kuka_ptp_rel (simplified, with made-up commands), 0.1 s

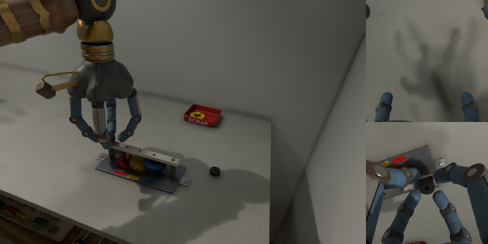R joints 65 6 -36 99 4 -104 -55, 500 -502 76, 0 0 -100, 89 45 0, 36, tips 0 -28 179, 27 0 178, 0 28 179, -28 0 179. L joints 78 12 -84 98 59 -98 30, 516 76 134, -13 -71 -69, -94 -12 31, 195, tips 0 110 179, 110 0 179, 0 -110 179, -110 0 179. Torso joints 525. Base. Camera 142 -796 374, 82 26 -50, 34 -94 6

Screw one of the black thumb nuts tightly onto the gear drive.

R: PTP_REL {A1 0.30, A2 0.05, A3 -0.44, A4 -0.01, A5 0.05, A6 -0.02, A7 -10.28}
R: GRIP(36.2)
